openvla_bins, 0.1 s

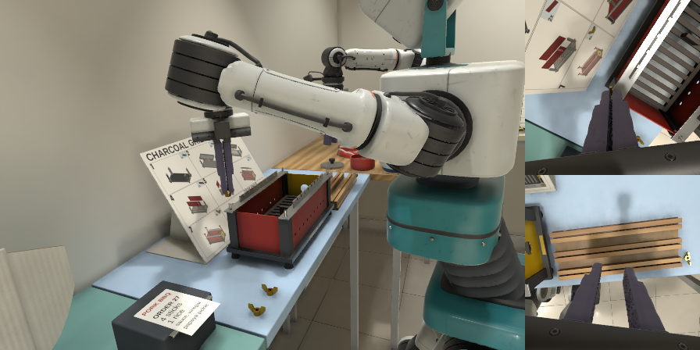R 225 -114 1157, 3 94 33, 64 -27 72, 30. L -83 28 824, 8 96 28, 97 -14 20, 2. Base. Camera 1279, -8 -96 -29

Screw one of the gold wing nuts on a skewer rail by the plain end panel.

128 128 128 128 128 128 61 129 130 125 128 128 128 0 128 128 128
